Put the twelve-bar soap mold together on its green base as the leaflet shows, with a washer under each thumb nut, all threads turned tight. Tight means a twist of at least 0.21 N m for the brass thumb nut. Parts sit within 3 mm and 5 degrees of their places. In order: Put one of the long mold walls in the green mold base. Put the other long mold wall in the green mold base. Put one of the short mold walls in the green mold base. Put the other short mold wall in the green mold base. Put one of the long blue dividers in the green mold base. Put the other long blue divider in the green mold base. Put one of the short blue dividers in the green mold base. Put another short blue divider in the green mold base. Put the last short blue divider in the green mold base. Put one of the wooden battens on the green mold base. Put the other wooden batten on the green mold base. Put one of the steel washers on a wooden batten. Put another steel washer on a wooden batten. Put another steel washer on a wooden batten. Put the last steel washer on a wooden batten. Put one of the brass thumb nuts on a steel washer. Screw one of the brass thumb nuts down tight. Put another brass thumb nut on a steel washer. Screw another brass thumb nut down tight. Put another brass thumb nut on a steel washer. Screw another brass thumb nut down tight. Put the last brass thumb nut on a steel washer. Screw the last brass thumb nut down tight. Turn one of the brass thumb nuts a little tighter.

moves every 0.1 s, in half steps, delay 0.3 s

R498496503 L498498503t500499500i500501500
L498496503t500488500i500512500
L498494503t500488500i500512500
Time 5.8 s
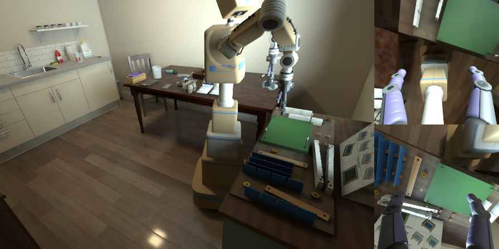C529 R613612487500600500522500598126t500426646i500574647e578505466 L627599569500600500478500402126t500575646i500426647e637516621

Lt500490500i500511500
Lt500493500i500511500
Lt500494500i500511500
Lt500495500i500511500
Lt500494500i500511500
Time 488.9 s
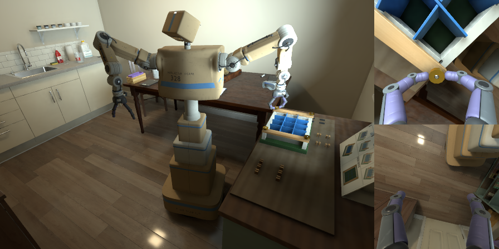C529 R389639536500600500596500471126t500426646i500574647e371530571 L643652561500600500402500479034t500527630i500476630e626535536

hold
Li500501500
hold
L499496502
hold
L499494502
L499482502
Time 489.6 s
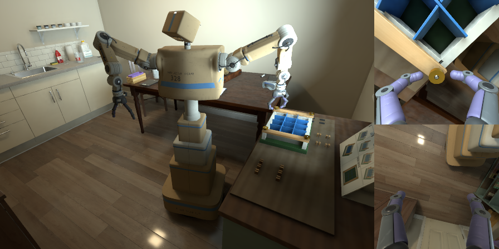C529 R389639536500600500596500471126t500426646i500574647e371530571 L643652560500600500402500479050t500534631i500467632e626535536

L501466503
L499444504
L498424503
L498416503
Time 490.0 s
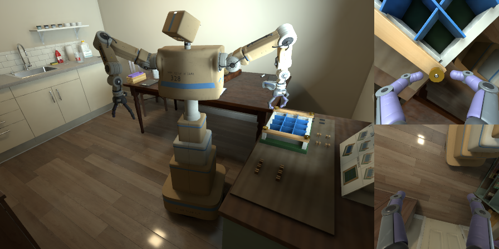C529 R389639536500600500596500471126t500426646i500574647e371530571 L643649560500600500402500479050t500534631i500467632e625532535

L498418503
L499448502
Le491494492
R501498503
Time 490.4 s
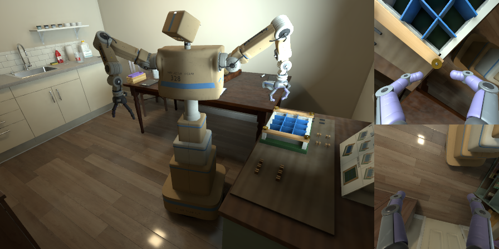C529 R389639536500600500596500471126t500426646i500574647e371530571 L643632561500600500402500479050t500534631i500467632e616520534

hold
hold
hold
hold
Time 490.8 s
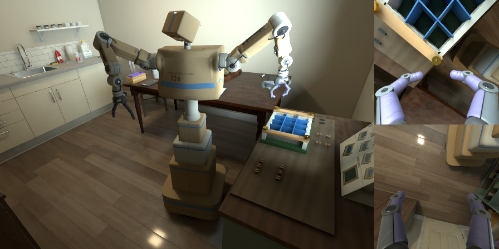C529 R389639536500600500596500471126t500426646i500574647e371530571 L643630560500600500402500479050t500534631i500467632e615520533

hold
hold
hold
hold
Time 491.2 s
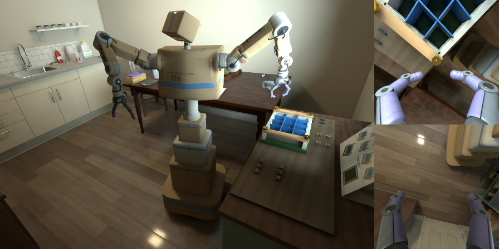C529 R389639536500600500596500471126t500426646i500574647e371530571 L643630560500600500402500479050t500534631i500467632e615520533

hold
hold
hold
hold
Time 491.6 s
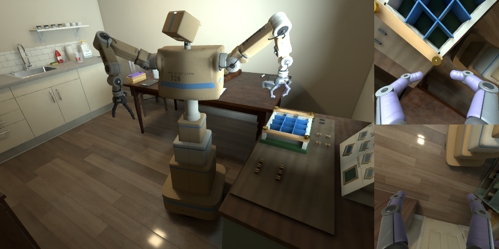C529 R389639536500600500596500471126t500426646i500574647e371530571 L643630560500600500402500479050t500534631i500467632e615520533

done
